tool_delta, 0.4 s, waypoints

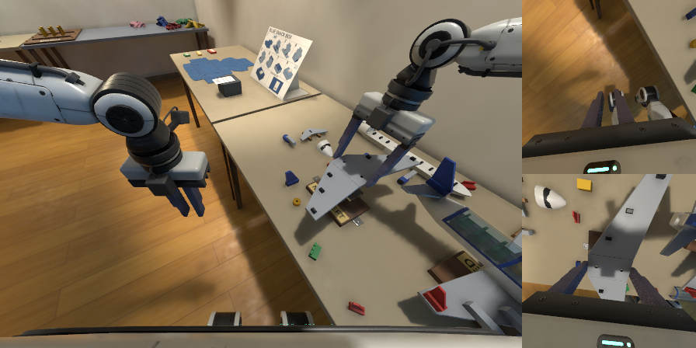R 241 328 311, -15 99 -8, 46 0 -89, 100. L -161 366 208, 0 100 0, 100 0 -2, 25. Base. Head 0 49. Camera 476, 0 75 66, 100 0 0

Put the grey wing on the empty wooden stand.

R502501510500500499494 L500500500500500500500 B500500500 E500500
